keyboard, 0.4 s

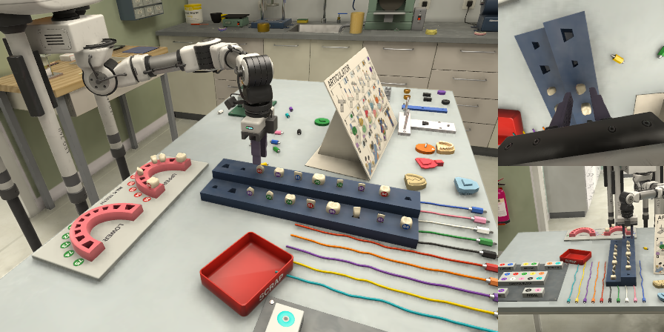R 7 432 763, 0 100 1, 39 -1 92, 32. Base. Camera 531, -3 52 86, 100 5 0

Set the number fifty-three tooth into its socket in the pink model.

> f25
